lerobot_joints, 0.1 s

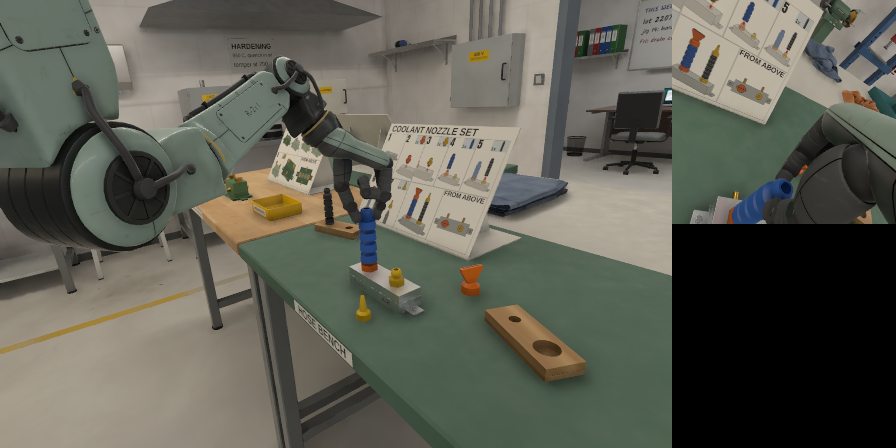R joints -28 3 106 -32 -87 54, 549 137 992, 2 -2 -100, 86 -50 3, 7, tips 21 38 149, 21 76 150, 9 52 82, -13 50 73. Torso joints 833. Camera 92 -330 1200, 60 73 -33, 75 -65 -8
{"j1.pos": -28.2, "j2.pos": 2.9, "j3.pos": 106.1, "j4.pos": -32.3, "j5.pos": -87.0, "j6.pos": 53.8, "grip.pos": 6, "thumb_x.pos": 20.8, "thumb_y.pos": 38.2, "thumb_z.pos": 148.9, "index_x.pos": 21.0, "index_y.pos": 75.6, "index_z.pos": 150.3, "middle_x.pos": 8.6, "middle_y.pos": 52.2, "middle_z.pos": 82.0, "ring_x.pos": -13.4, "ring_y.pos": 49.8, "ring_z.pos": 73.3, "t1.pos": 832.5}

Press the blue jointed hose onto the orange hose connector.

{"j1.pos": -28.1, "j2.pos": 2.9, "j3.pos": 106.4, "j4.pos": -32.2, "j5.pos": -86.9, "j6.pos": 53.4, "grip.pos": 0, "thumb_x.pos": 20.6, "thumb_y.pos": 39.3, "thumb_z.pos": 148.4, "index_x.pos": 20.8, "index_y.pos": 75.0, "index_z.pos": 149.7, "middle_x.pos": 8.5, "middle_y.pos": 52.2, "middle_z.pos": 82.3, "ring_x.pos": -13.4, "ring_y.pos": 49.8, "ring_z.pos": 72.3, "t1.pos": 833.2}
